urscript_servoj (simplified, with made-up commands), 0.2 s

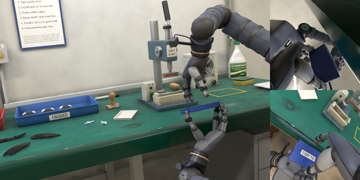R joints 125 16 -97 113 -69 95 -44, 376 -8 858, -25 22 -95, 67 -66 -33, 88, tips 15 -5 125, 24 98 126, 6 98 125, -10 40 66, -22 39 60. L joints 11 25 -43 103 -13 73 -73, 352 15 815, 23 -25 94, 73 68 0, 96, tips 15 15 121, 21 -107 124, 5 -107 125, -13 -102 121, -28 -99 105. Torso joints 430. Camera 174 891 1076, 42 -89 -20, -91 -41 -9
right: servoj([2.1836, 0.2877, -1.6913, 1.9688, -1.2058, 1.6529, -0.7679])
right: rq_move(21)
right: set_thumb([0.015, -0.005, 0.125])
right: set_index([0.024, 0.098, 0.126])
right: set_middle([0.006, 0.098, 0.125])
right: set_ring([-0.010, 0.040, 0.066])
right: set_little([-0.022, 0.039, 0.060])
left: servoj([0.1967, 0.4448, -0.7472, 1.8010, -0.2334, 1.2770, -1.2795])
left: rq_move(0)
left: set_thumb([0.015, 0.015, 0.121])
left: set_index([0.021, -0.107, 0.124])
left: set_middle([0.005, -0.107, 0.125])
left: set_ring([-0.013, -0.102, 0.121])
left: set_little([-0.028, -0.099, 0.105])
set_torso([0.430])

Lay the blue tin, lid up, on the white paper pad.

right: servoj([2.1685, 0.2665, -1.7232, 2.0070, -1.2389, 1.5999, -0.7291])
right: rq_move(22)
right: set_index([0.024, 0.098, 0.125])
right: set_middle([0.006, 0.099, 0.125])
right: set_little([-0.021, 0.039, 0.060])
left: rq_move(11)
left: set_thumb([0.014, 0.010, 0.122])
left: set_index([0.021, -0.099, 0.127])
left: set_middle([0.005, -0.106, 0.125])
left: set_little([-0.028, -0.101, 0.105])
